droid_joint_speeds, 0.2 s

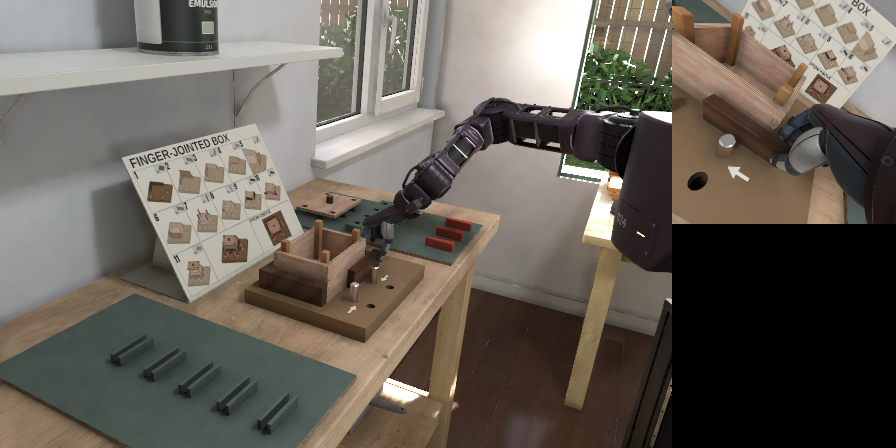R joints 87 62 -109 115 39 -63 103, 506 -244 63, 8 15 -99, 89 -46 0, 11, tips 13 26 104, 20 50 105, 6 50 105, -8 35 47, -18 35 43. Torso joints 714. Base. Camera 614 817 549, -2 -93 -37, -100 0 5

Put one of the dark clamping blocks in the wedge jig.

[0.00, 0.00, 0.00, 0.00, 0.00, 0.00, 0.00, 0.87, -0.005, -0.060, 0.018, 0.005, 0.025, 0.008, 0.004, 0.037, 0.015, 0.000, 0.000, 0.000, 0.000, 0.000, 0.000, 0.000, 0.000, 0.000, 0.00]
